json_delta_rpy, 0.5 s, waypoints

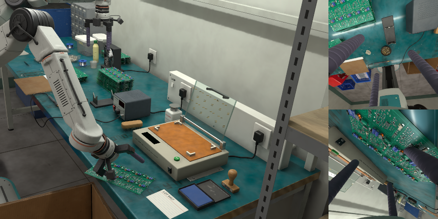R 485 -702 39, 68 18 -71, -68 -24 -70, 115. L 689 -71 295, 0 0 -100, 0 -100 0, 116. Camera -51 -1662 748, 53 74 -41, 83 -56 7

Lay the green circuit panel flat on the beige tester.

{"right": {"position": {"x": -29.1, "y": -5.7, "z": -2.6}, "rotation": {"roll": 3.4, "pitch": -7.1, "yaw": -19.8}, "grip": 1.00}, "left": {"position": {"x": 0.6, "y": -0.5, "z": -0.4}, "rotation": {"roll": 0.0, "pitch": -0.1, "yaw": 0.0}}}
